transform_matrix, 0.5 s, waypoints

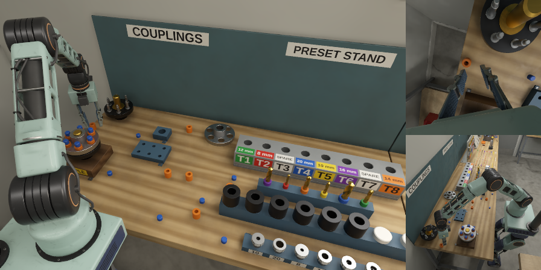R 545 298 56, 6 4 -100, 52 -86 0, 42. Base. Camera -225 -414 797, 72 21 -66, 28 -96 -1
matrix: 0.855 0.516 0.055 0.545 0.515 -0.856 0.037 0.298 0.067 -0.004 -0.998 0.056; gripper: 0.042
base: 0.000 0.000 0.000

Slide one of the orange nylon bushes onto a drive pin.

matrix: 0.854 0.518 0.055 0.550 0.516 -0.855 0.038 0.308 0.067 -0.004 -0.998 0.064
